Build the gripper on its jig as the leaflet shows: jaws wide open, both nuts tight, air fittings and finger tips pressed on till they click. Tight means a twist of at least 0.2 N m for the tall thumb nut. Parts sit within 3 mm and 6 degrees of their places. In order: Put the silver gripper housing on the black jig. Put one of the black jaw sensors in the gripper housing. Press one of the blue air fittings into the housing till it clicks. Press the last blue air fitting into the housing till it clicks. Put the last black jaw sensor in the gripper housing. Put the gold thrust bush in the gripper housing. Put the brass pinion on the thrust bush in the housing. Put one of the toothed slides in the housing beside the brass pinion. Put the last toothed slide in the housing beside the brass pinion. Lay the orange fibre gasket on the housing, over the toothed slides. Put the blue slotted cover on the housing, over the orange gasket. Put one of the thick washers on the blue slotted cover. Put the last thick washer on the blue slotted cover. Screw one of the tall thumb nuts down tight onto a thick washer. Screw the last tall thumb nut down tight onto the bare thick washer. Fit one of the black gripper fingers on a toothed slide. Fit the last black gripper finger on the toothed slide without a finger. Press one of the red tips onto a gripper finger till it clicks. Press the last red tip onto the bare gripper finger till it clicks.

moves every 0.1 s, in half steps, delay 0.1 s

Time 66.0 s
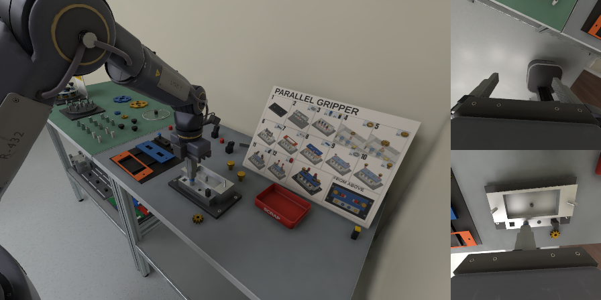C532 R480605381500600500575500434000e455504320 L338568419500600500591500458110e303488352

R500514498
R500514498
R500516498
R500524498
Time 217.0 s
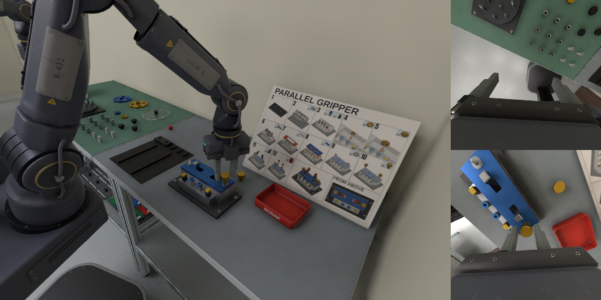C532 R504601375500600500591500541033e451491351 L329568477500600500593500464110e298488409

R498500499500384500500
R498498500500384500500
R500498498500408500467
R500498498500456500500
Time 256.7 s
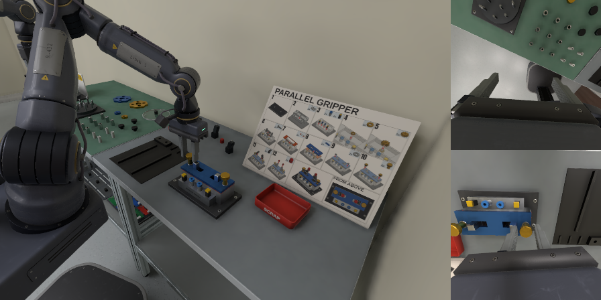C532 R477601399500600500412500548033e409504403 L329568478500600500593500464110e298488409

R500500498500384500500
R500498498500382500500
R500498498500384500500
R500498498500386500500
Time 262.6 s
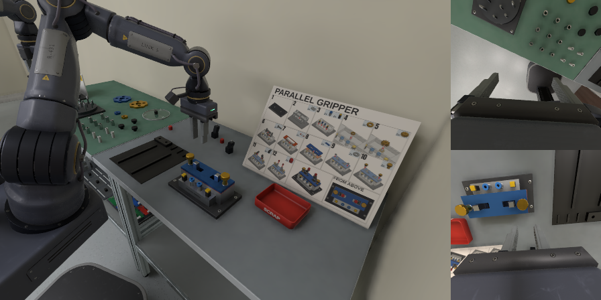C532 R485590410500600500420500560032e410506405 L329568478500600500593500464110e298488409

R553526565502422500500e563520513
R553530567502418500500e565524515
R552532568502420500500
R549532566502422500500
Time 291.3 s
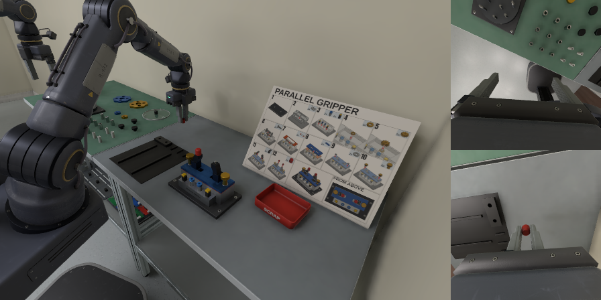C532 R463602466500600501569500572017e435508403 L329568478500600500593500464110e298488408

R570476398500498500500
R564474392e523460433
R557474389498498500500
R551474387498498500500
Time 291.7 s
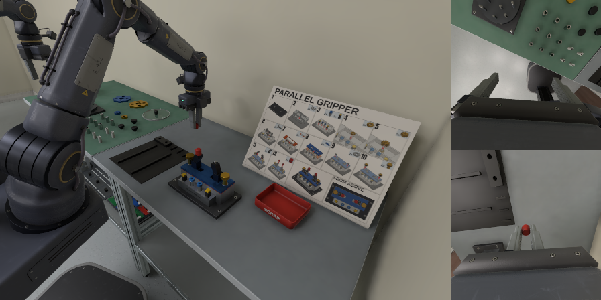C532 R478597444500600501568500573017e442499388 L329568477500600500593500464110e298488408

R547476381500498498500
R541476383500498498500
R538474379498498500500
R535474380498498500500
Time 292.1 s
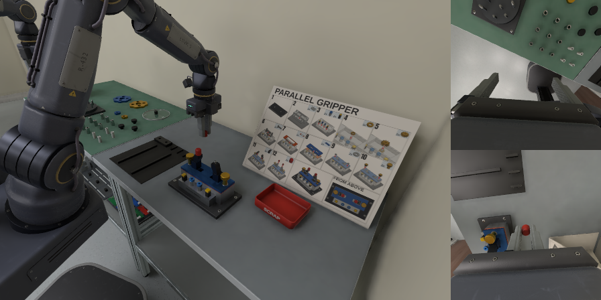C532 R487593422500600501567499574017e445492370 L329568477500600500593500464110e298488409

R532476377500498500500
R527478384500498500500
R524480397
R516482416
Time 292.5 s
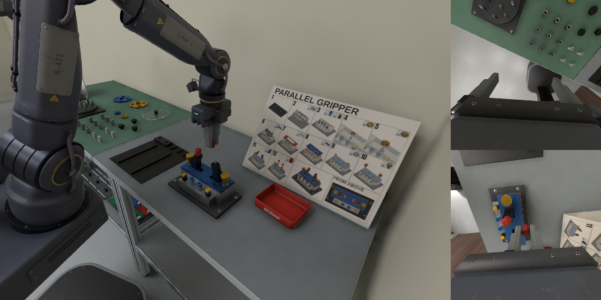C532 R494587395500600501566499575017e444488352 L329568477500600500593500464110e298488409

R512486433498498500500
R509490451
R505494472
R502496489
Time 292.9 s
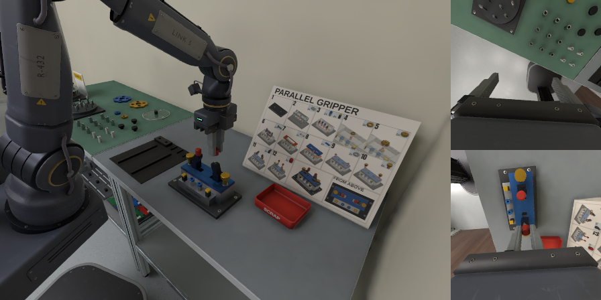C532 R497585382499600500566500576017e442487343 L329568477500600500593500464110e298488409

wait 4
R498498499
hold
R498500499
R498500499
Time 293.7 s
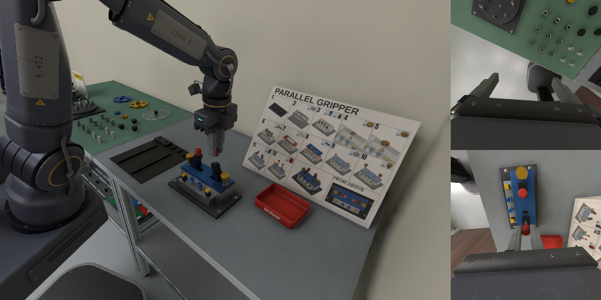C532 R497585381500600500566500576017e442487342 L329568477500600500593500464110e298488409

hold
hold
R500510498
R500520498
R500522498
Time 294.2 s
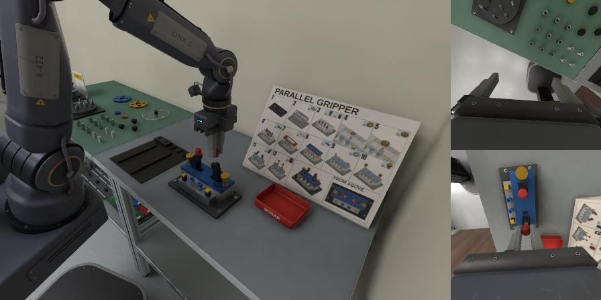C532 R497586382500600500565500576017e442487343 L329568477500600500593500464110e298488409

R498518499
R498512499
R498508499
R500508498
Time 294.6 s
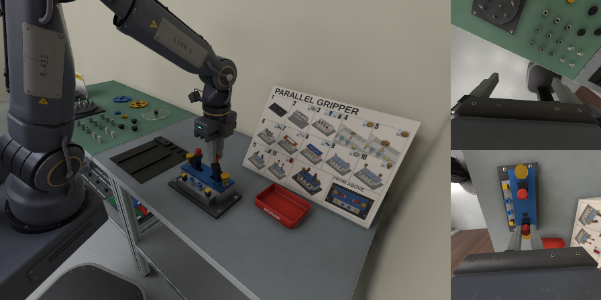C532 R497590382499600500566500576017e443487345 L329568477500600500593500464110e298488409

R500510498
R500510498
R499514496
R499516496
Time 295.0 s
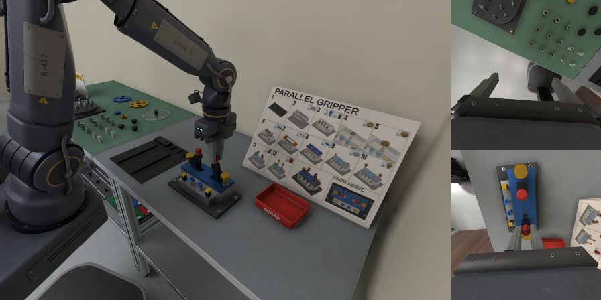C532 R497591382500600500566500576017e444487346 L329568477500600500593500464110e298488409

R499518496
R499514496500500500500
R499510496
R499504496
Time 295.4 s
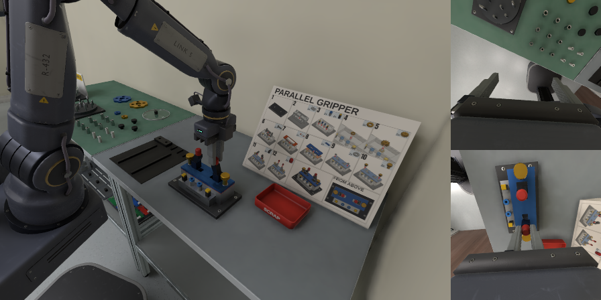C532 R497592382500600500565500576017e444487347 L329568477500600500593500464110e298488409

R501500496
R501498496
hold
hold
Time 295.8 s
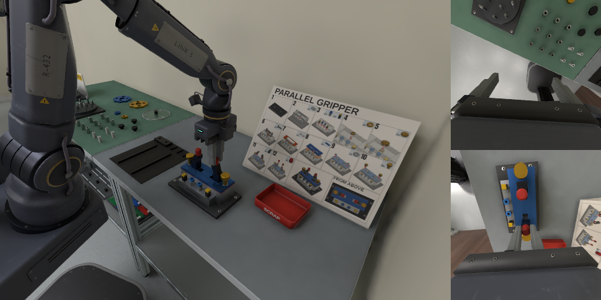C532 R497592382499600500565500576017e444487347 L329568478500600500593500464110e298488409

hold
R499500496500500500513
hold
hold
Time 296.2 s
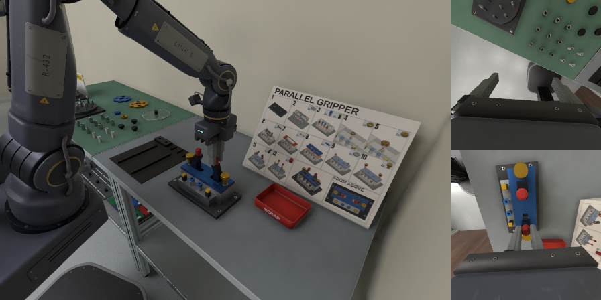C532 R497592381499600501565500576017e444487346 L329568477500600500593500464110e298488409

hold
R500500498
hold
R498492500
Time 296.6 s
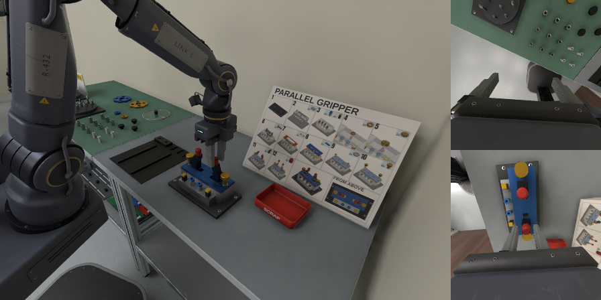C532 R497592381499600500566500576030e444487346 L329568477500600500593500464110e298488409

R498458499
R490422494
R458406481
R426414469500500500530
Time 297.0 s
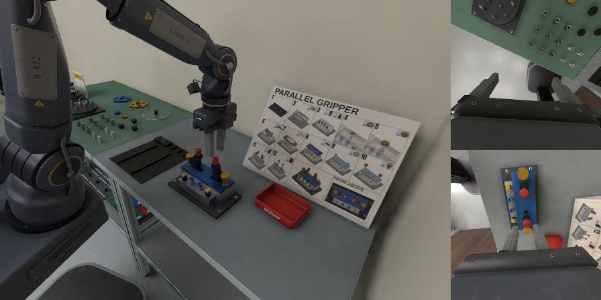C532 R496581381500600500566500576030e441486341 L329568477500600500593500464110e298488409

R422426466
R437442470
R465468484e488514449
hold
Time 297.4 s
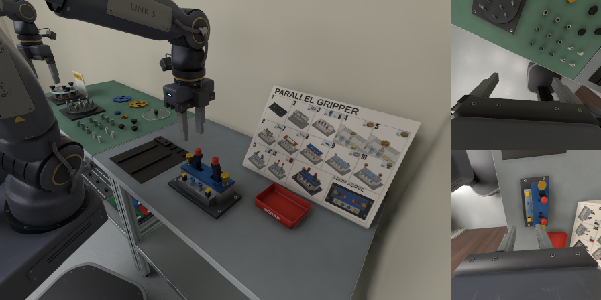C532 R482567374500600501566499575047e433489318 L329568477500600500593500464110e298488409

R498500499
hold
hold
hold
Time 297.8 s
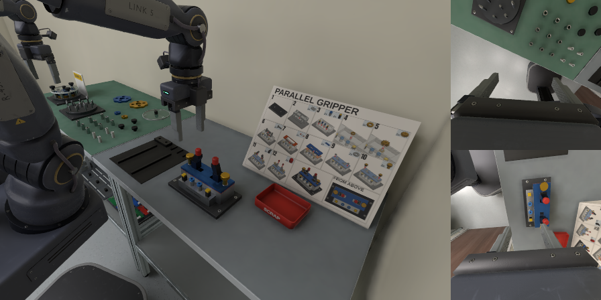C532 R481567374500600500566500576060e433489316 L329568477500600500593500464110e298488409

hold
hold
hold
hold
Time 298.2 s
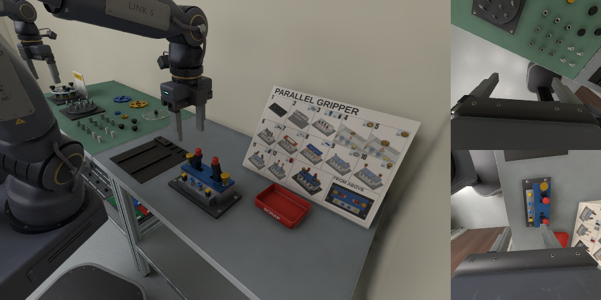C532 R481567374499600500566500576060e433489316 L329568477500600500593500464110e298488409

hold
hold
hold
hold
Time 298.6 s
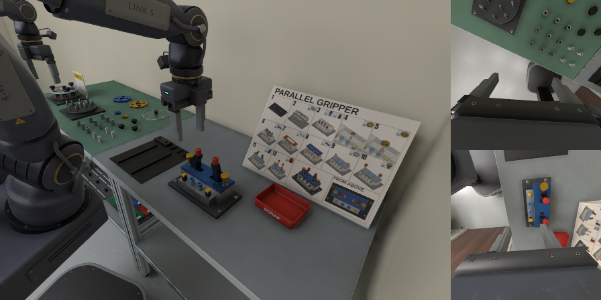C532 R481567374499600500566500576060e433489316 L329568477500600500593500464110e298488409

done
